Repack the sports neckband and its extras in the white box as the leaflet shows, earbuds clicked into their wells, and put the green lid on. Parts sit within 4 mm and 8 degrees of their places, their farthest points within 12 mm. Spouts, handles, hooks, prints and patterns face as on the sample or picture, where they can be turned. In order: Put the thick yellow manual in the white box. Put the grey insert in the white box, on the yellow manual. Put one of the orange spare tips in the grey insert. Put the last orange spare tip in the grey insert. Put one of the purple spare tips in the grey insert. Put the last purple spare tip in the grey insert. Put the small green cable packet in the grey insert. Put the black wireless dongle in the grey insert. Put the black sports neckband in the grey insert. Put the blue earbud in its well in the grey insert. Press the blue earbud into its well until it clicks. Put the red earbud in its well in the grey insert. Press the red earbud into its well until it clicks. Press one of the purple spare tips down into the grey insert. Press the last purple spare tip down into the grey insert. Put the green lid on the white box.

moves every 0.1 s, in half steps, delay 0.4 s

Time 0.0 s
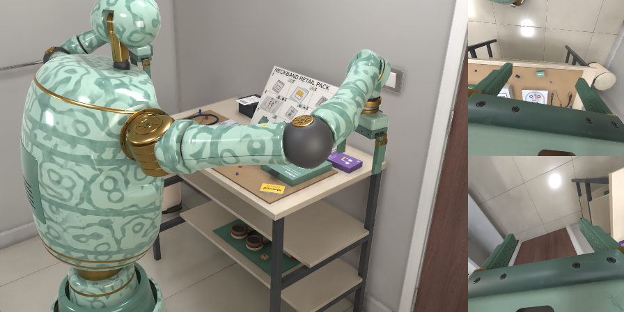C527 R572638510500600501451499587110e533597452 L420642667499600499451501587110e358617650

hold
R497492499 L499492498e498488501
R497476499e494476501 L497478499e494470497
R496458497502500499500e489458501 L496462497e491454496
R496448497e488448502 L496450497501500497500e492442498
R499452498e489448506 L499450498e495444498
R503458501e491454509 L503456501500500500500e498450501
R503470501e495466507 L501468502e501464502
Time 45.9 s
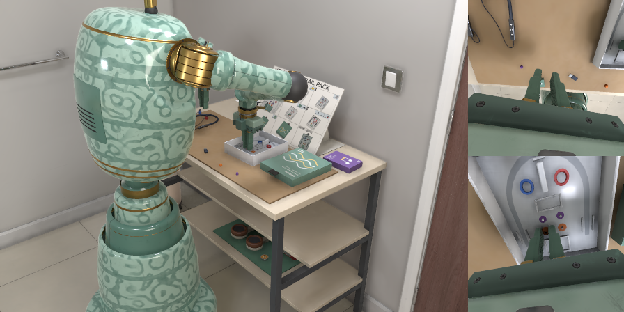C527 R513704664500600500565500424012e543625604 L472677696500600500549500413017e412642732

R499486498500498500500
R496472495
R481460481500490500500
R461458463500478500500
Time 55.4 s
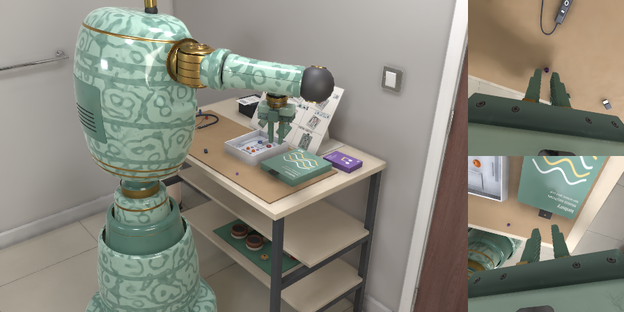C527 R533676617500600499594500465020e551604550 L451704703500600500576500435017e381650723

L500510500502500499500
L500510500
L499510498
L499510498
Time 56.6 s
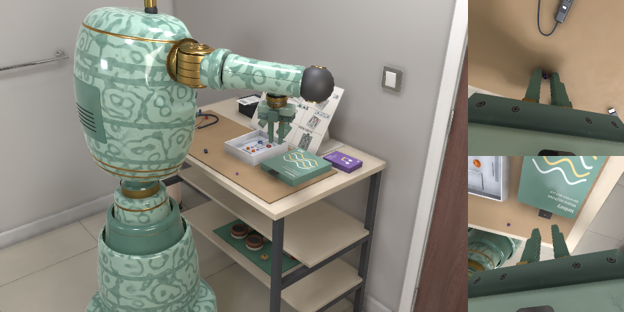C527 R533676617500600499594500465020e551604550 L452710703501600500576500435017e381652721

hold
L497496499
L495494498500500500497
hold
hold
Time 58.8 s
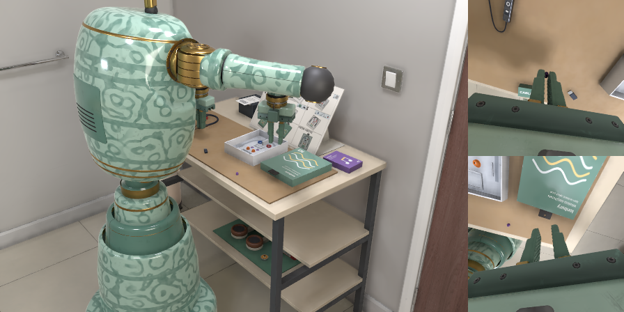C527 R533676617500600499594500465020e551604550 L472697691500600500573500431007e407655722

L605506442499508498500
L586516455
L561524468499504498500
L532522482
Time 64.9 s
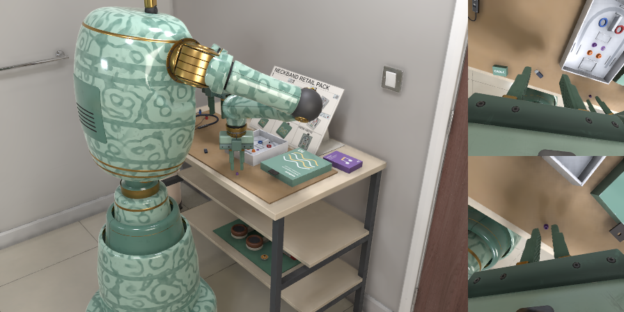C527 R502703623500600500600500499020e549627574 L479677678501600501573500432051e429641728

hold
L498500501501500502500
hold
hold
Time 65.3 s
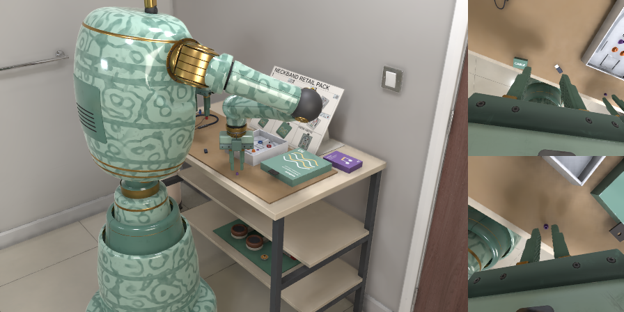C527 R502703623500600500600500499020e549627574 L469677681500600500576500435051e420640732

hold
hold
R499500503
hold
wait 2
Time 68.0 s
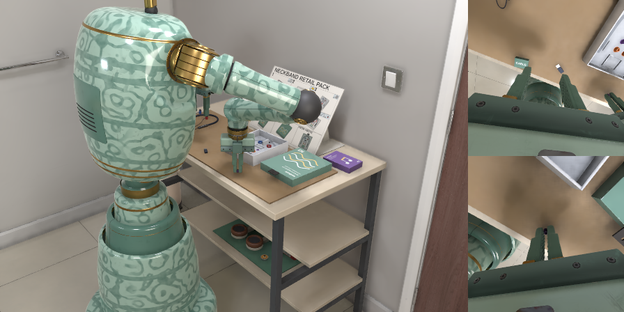C527 R504703626499600500600501492007e550626576 L469677681500600500576501435051e420639732

R548508602502562499500
R539518580502550499500
R525524553502534499500
R512518528502518499500
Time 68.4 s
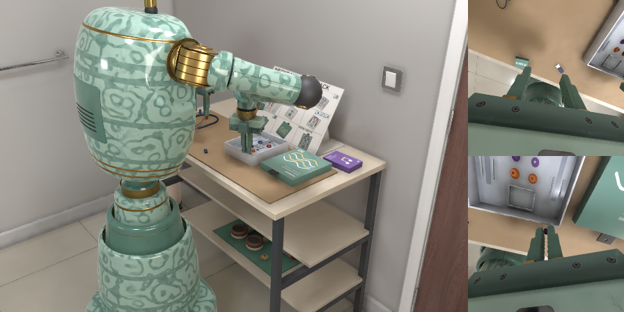C527 R514695646500600499587500451007e550621590 L469677681500600501576501435051e420639732

R505510509
hold
R499502498
hold
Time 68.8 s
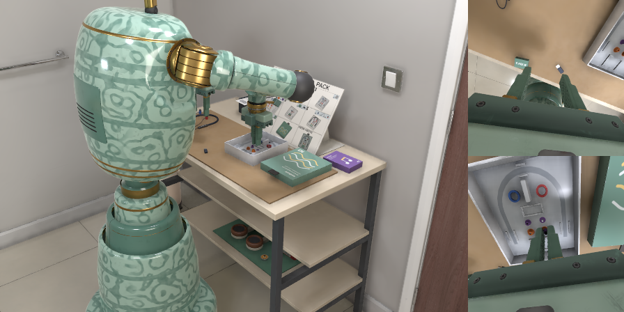C527 R521699661499600499568500427007e547623598 L469678681500600500576501434051e420639732

hold
hold
hold
R500502500
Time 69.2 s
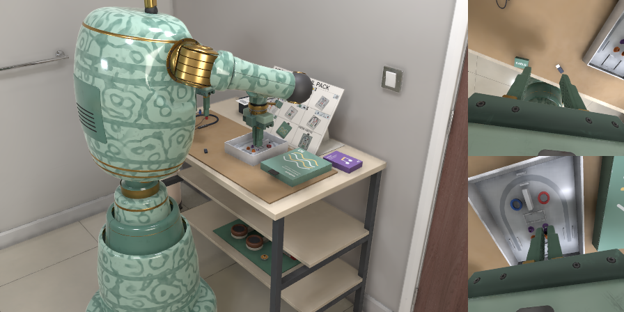C527 R521700662499600500566500425007e546624599 L469677681500600500576501434051e420639732

R500506500
R498510501
R498510501
R500510500
R500510500
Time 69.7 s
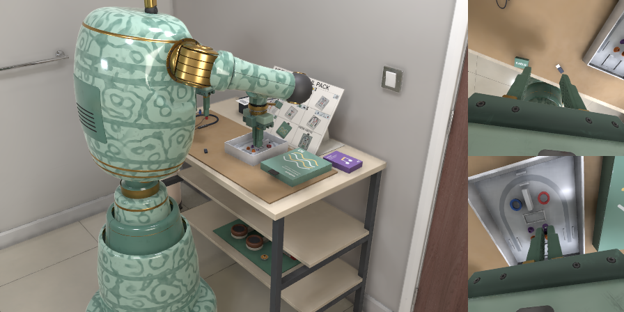C527 R522701662499600500566500425007e546624599 L469677681500600500576501435051e420639732

R500510500
R499512498
hold
hold
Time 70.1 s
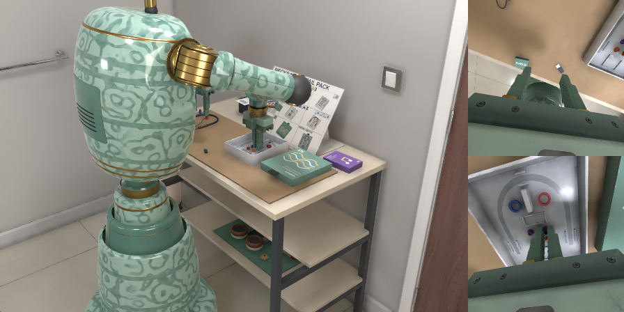C527 R522703662499600500566500425007e545625599 L469677681500600500576501435051e420639732

R499508498
hold
R500508500
hold
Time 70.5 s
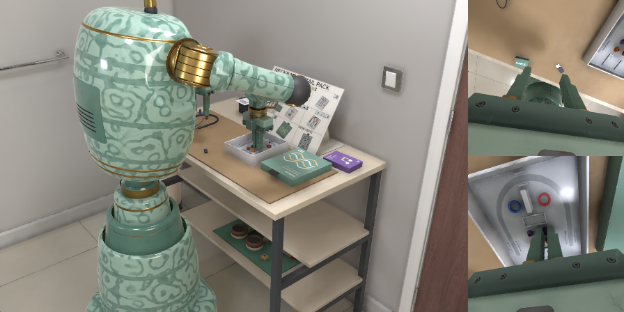C527 R522704662499600500566500425007e545626599 L469678681500600500576501435051e420639732

R499506498
R499506498
R499506498
hold
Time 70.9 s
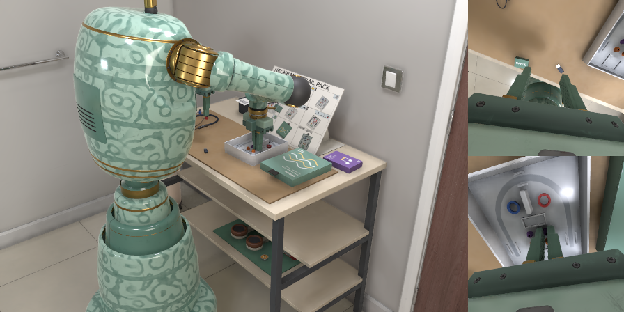C527 R522705662499600500566500425008e545626599 L469677681500600500576501434051e420639732

hold
R499502498 L512500517
R499500498500500500509 L525502534
L528514550
R499496498 L519532555e466528489
R499484498 L481554536e438546481
R503468497500502500500 L439572509
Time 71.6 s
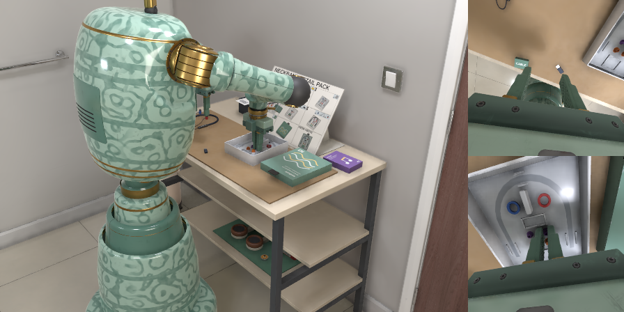C527 R522705662499600500566500425008e545626599 L470678683500600500576501435051e420639732

R521442486500510500500 L407580476
R545418471500518500500 L394576457
R576404450500530500500 L416560460500502500500e412526465
R598406436500538500522 L451540475
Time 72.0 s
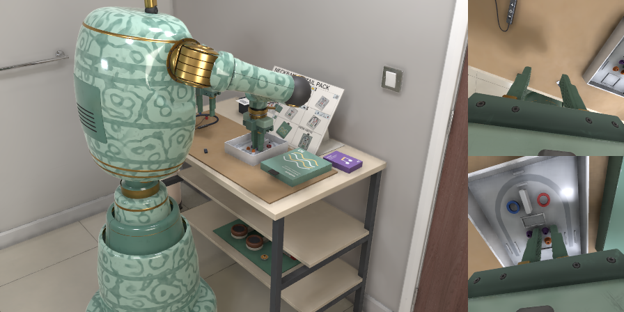C527 R522703662499600500566501425017e546625598 L471687692499600500576500435051e407647729

R611426429498544501500 L479520488
R612452427498544501505 L494508496
R600474435497540499500
R576490450497530499500
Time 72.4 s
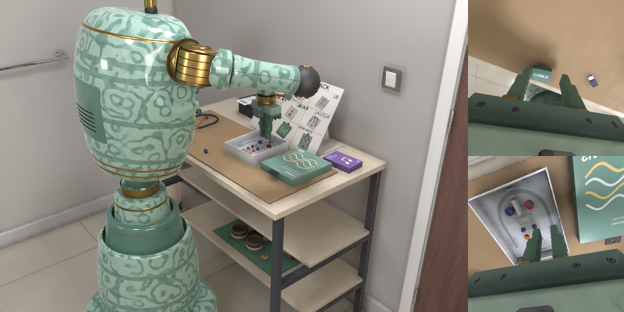C527 R531687656500600501555501417017e551615590 L453700686500600500575500434051e391653724

R547498471499518498500
R521500486500508500500
R506500494500504500500
hold
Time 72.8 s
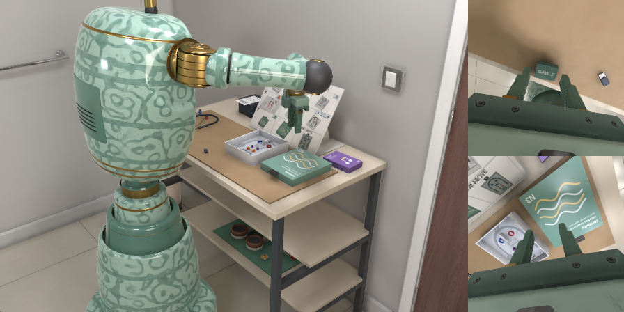C527 R553676642500600500528500404043e554607572 L450703684499600500575500434051e388653722

hold
L499504498
L499512498501500497500
L499518498
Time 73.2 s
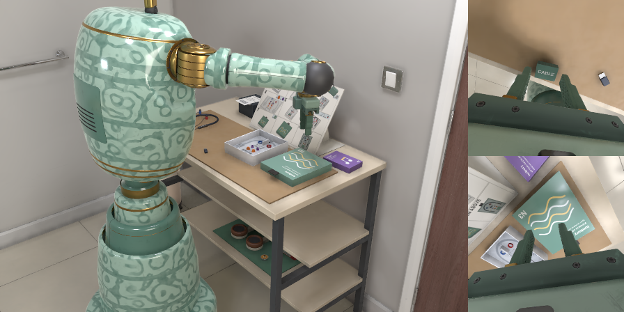C527 R560676637500600500519500402043e554606568 L450703684499600500575500434051e388653722

L499520498
L500514500
L500506500500498500497
hold
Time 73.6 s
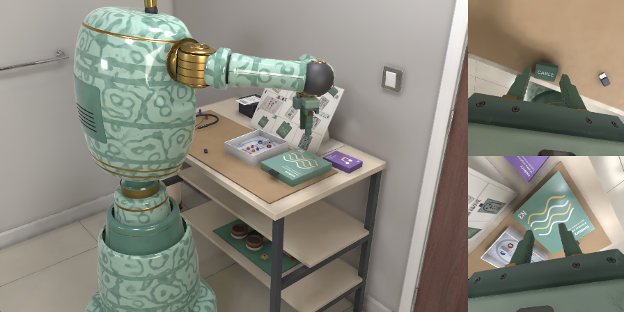C527 R560676637500600500519500402043e554606568 L450704684500600500575500434051e388654721

L500500500500500500500
L500500500500500500497
hold
L497498499500500500497
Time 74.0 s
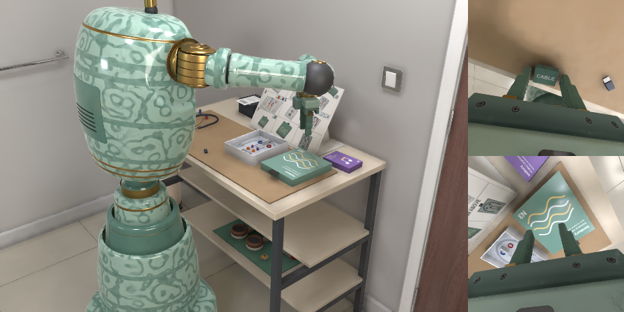C527 R560676637500600500519500402043e554606568 L450707684500600500576500435051e387655720

hold
L500500500500500500497
hold
L500500500500500500497
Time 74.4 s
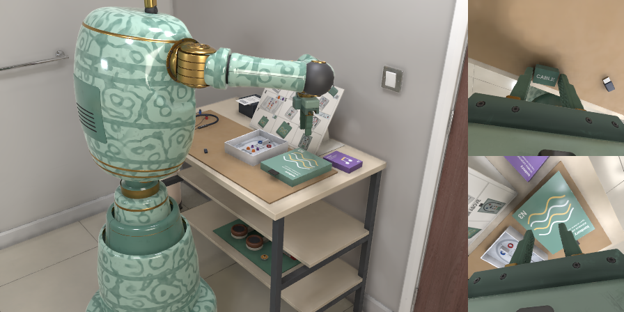C527 R560676637500600500519500402043e554606568 L450708684500600500576500435045e387655720

hold
hold
L502496499
L507484495
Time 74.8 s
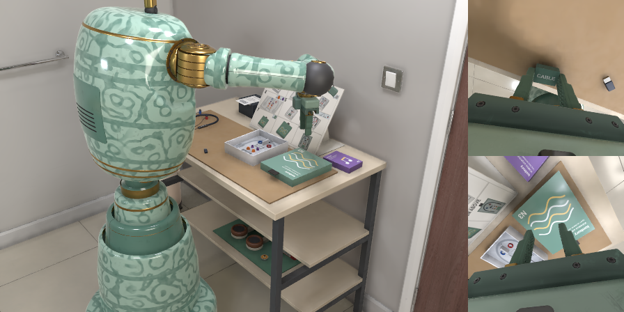C527 R560676637500600500519500402043e554606568 L450708684500600500576500435038e387655720

L518470490500502500500
L545452476500504500500
L572440464500506500500
L596454454500506500500
L609476447500508500500
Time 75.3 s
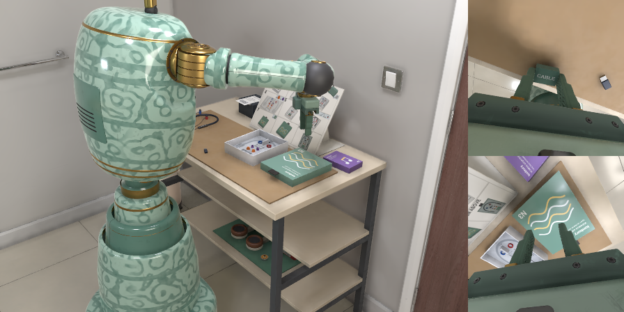C527 R560676637500600500519500402043e554606568 L451705683500600500576500435038e388655720

L615490443500508500500e628510453
L617496442498508501500e614510437
L615498443497508499500e601504431
L612500444499508498500e592498425
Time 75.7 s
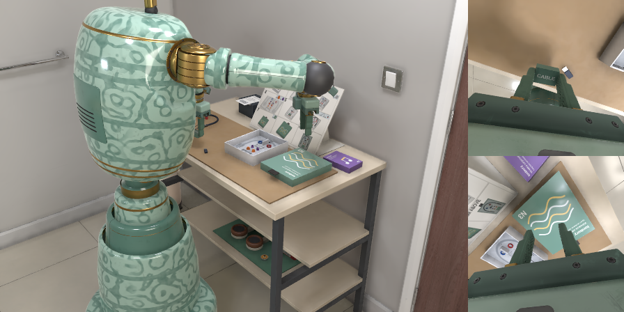C527 R560676637500600500519500402043e554606568 L471695674500600501572500431038e416656719

L597500451499508498500e575496429
L580502461499506498500
L549514476
L524524490501502496500
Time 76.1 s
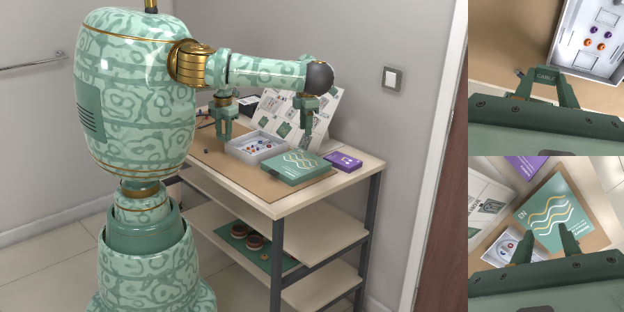C527 R560676637500600500519500402043e554606568 L496695661499600500568501426038e440657704

L508522497
L500512500499500498500
L500504500
hold
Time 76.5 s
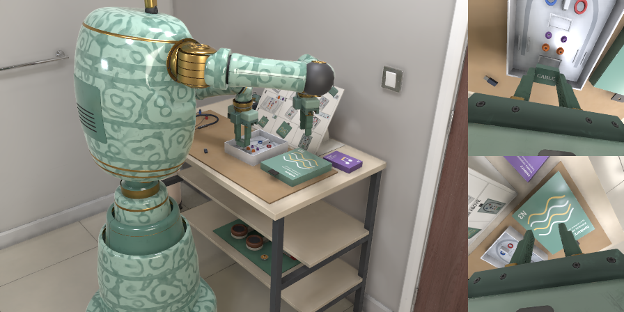C527 R560676637500600500519500402043e554606568 L508696656499600500565501424038e448656695

hold
L498500501
hold
hold
